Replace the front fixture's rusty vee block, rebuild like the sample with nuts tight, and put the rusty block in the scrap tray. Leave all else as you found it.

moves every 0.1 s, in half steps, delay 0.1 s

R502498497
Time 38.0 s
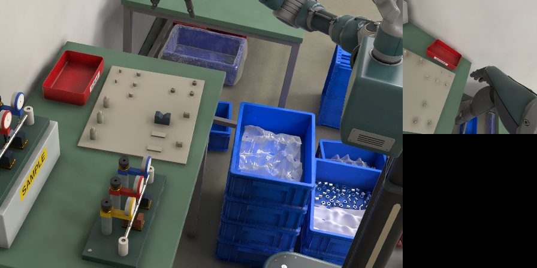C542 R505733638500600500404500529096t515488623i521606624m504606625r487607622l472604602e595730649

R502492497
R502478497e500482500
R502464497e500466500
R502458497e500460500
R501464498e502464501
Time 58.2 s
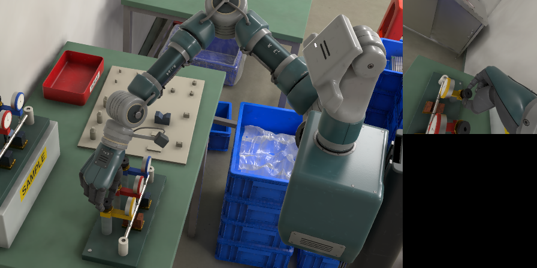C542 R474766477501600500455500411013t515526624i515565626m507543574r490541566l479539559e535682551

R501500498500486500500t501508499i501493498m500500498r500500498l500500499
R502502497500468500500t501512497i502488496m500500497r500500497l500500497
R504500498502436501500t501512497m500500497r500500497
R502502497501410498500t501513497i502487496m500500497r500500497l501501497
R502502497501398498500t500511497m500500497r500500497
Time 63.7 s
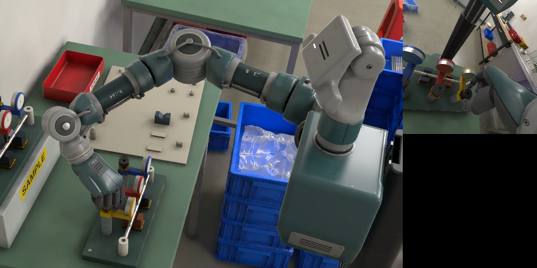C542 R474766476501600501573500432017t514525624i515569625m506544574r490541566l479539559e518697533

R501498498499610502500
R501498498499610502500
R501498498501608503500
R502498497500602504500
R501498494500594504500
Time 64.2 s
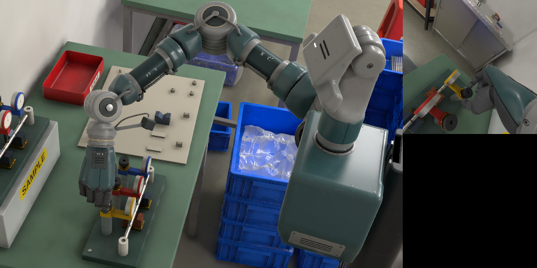C542 R474766477501600501481501402017t515525624i515569625m506544574r490541566l479539559e532687550

R503498495499566502500
R503496495499530502500
hold
R503500499
hold
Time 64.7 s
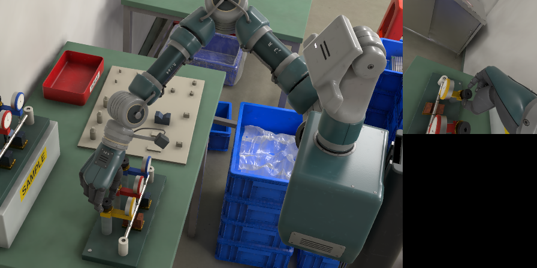C542 R474766477500600500452500412017t515525624i515569625m506544574r490541566l479539559e534676548

hold
R502498497500498500500t500503500i500498500
R501498498500496500500t500504500i500496500
R501500498500494500500t500504500
R501500498500492500500t500499500i500496500
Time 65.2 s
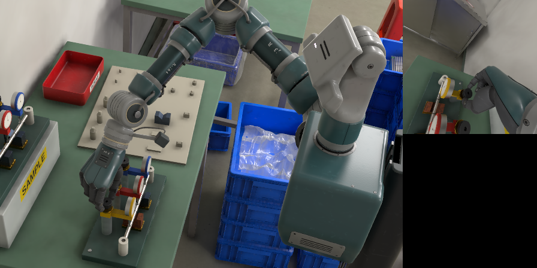C542 R474765477500600500455500411013t515527624i515566625m506544574r490541566l479539559e535678549

R502500497500490500500t500501500i500499500
R502500497500480500500t500506499i500495499m500500499r500500499
R502500497503448499500t500511497i501491497m500500497r500500497l500500497
R502500497503414499500t501513497i502488497
R502502497500396500500m500500497r500500497l501500497
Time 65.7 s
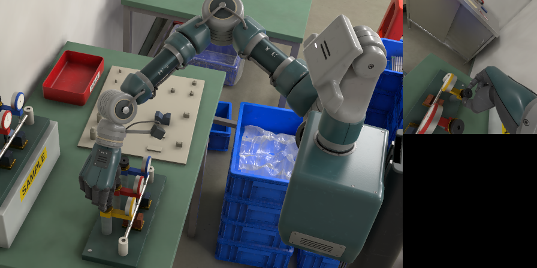C542 R474765477500600501492501400010t516529624i515565625m506544572r490540564l478540557e531690550

R503500495498390499500t500512497i502488497m500500497r500500497l501501498
R503500495501388498500m500500497l501501498
R505502496501388498500m500500497r500500497l500500498
R505500496501390498500m500500497l500500498e446510408
R505500496502390501500m500500497r500501497l500500498
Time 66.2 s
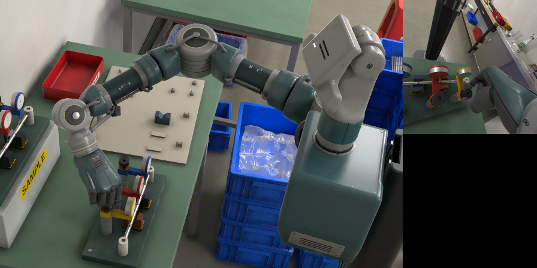C542 R474765477501600499581499442011t516528624i516564625m506544567r490540560l479540554e517699531

R505502496502388501500
R507500497503388499500m500500497r500501498l500501498
R507500497503388499500
R505500496502388501500
R504500498502388501500i501491497m500501499r500501499e493470465
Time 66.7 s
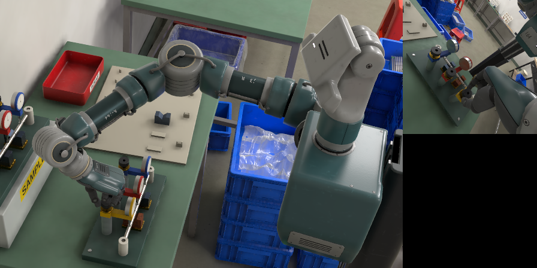C542 R474765477501600499592500540011t517528624i516563625m506544563r490541557l478541551e511697515

R505500499503388502500
R504500498503388502500
R504500498502388501500
R503500499502388501500
R503500499500388500500t496512497i501488497r499501499
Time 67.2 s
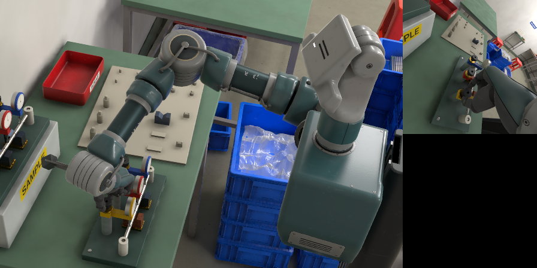C542 R474765477501600500513500599011t518529624i516565625m506545562r490542556l478541551e512687516

R503500499500388500500
R503500499499388502500
R503500499499388502500e537464562
R503500499499388502500
R503500499500388500500
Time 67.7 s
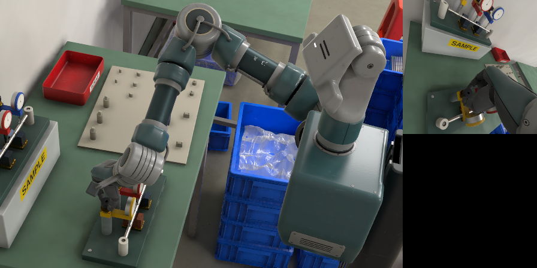C542 R474765477501600500421501562011t515529624i515565625m506545562r489543556l478541551e521678530

R503500499500388500500
R504500498499388502500e557494575
R504500498499392502500
R504498498499428502500
hold
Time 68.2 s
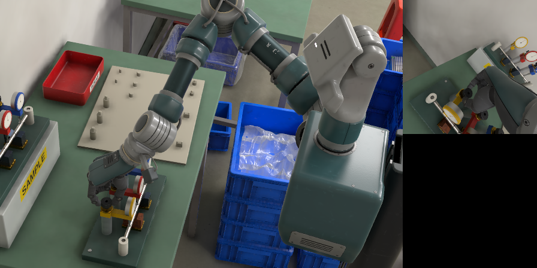C542 R474765477501600501403501475011t515529624i515565625m506545562r489543556l478541551e533676546

hold
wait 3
R503500499
hold
hold
R503500499500508500500t500506498i501493498
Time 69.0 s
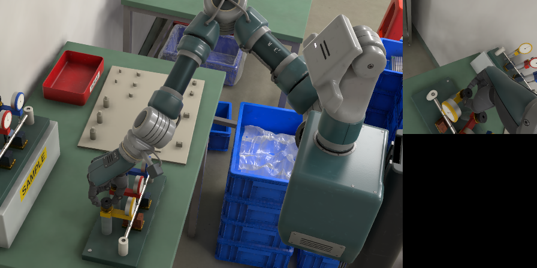C542 R474765477500600501404501474011t515529624i515565625m506545562r489543556l478541551e533676547

R503500499500524500500t500501500i500499500
R504500500500560500500t500499500i500501500e474504473
R504502500500592500500t500498500i500501500
R503500495500606500500t500497500i500501500
R503500495501612498500t500497500i500502500e442510418
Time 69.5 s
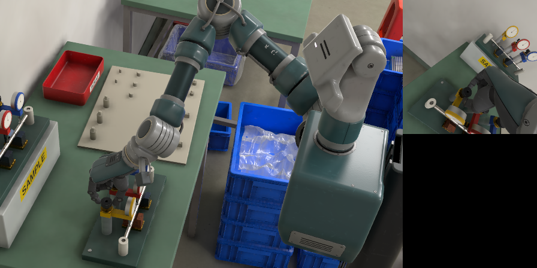C542 R474766478500600499403501525014t515528624i515568626m506545562r489543556l478541551e525678538

R503500495503612499500
R502500497503610499500t500498500m500499503r500498502l500499501
R504500498501610498500t500499500m500499506r500499504l500499503
R504500498501612498500m500500506r501497505l501497504
R503500495503612499500m500501505r500499506l501499505
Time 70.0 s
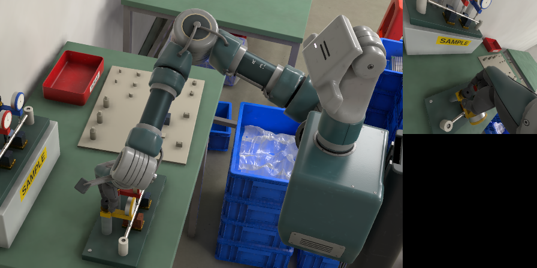C542 R475765478500600500472500596017t515525624i515570626m506544567r490541559l478540553e514685520

R503500495502610501500m500501504
R502500497500608500500m500500502r500501503l500500502e486522466
R502500497500610500500m500500502r500500502l500500502e492510471
R502498497500610500500m500500502r500500502
R502500497500610500500l501500502
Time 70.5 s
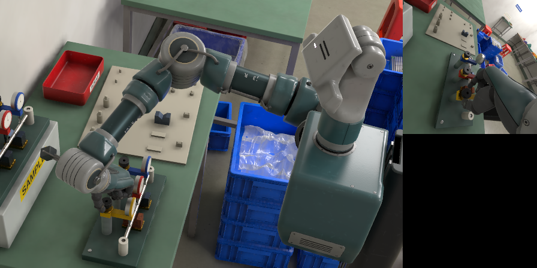C542 R475765477500600501569499572017t515525624i515570626m507544572r490540565l478539558e510692512

R500500500500610500500m500500502
R500500500500610500500
R503500499502610501500m500499501
R501500498501610503500
R501500498499610502500
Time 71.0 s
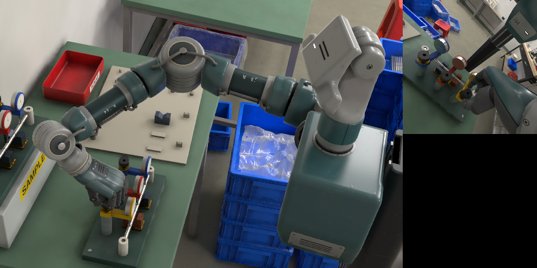C542 R474765476501600501597500477018t515524624i515570626m507544574r490541566l479539559e514697524

R502500501499610502500
R501498498499610502500
R501498498499610502500
R501498498499610502500
R501498498501608503500
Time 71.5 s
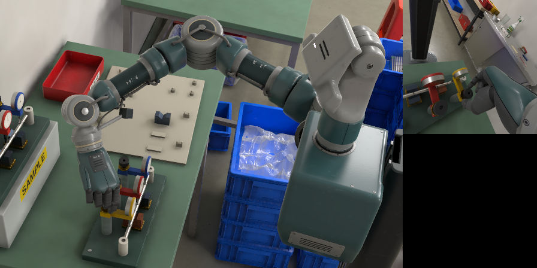C542 R474766477501600501530500405017t515524624i515570626m507543574r490541566l479539559e527694546

R502498497501602503500e546430533
R503498495500596504500
R503498495498568503500
R503498495499528502500
R501500498
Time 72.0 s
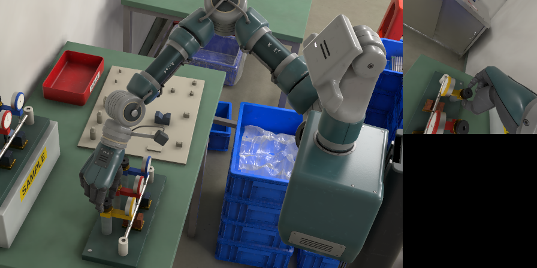C542 R474765477500600500453500412017t515524624i515570626m507543574r490541566l479539559e534675547

hold
Rt500501500i500497500
R504498498500498500500t500505500i500493500
R502498497500496500500
R501498498500496500500t500505500
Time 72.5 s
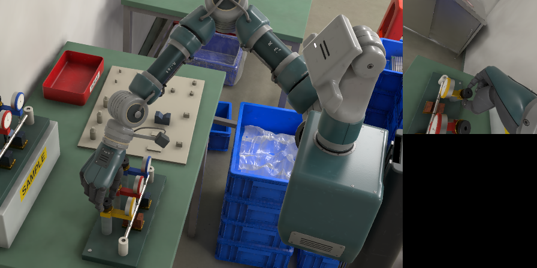C542 R474765477500600500453500412013t515527624i515566626m507543574r490541566l479539559e535676548

R501500498500494500500t501502500i501495499
R501500498500490500500t501506498i502490497m500500499r500500499l500500499
R501500498500486500500t501511497i502486496m500500497r500500497l500500497
R501500498502456501500t500513496i502485495l501500497
R504500498502418501500m500500497r500500497l501501497
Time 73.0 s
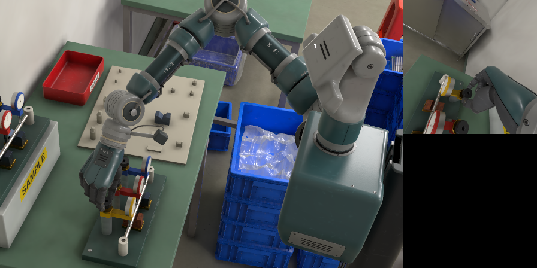C542 R474765477500600500464500407010t516528624i515565626m507543572r490540564l479539557e534683550

R504500498501396498500m500500497r500500497l501501497
R502500497501390498500m500500497
R505500496501390498500t500511497m500500497r500500497l500500498
R505500496500390500500
R504500498500388500500m500500497r500501497l500501498
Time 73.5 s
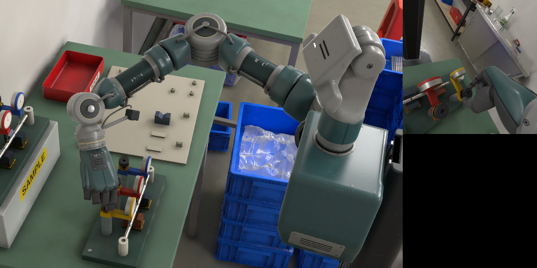C542 R474765477500600500556500417010t516528624i515564625m507544567r490540560l479540554e520698537

R505500499501388498500
R507500497503388499500i502486496m500500497r500501498e461498413
R505500499503390499500m500501498r500501498l500501499
R505500499502390501500
R505500499502388501500
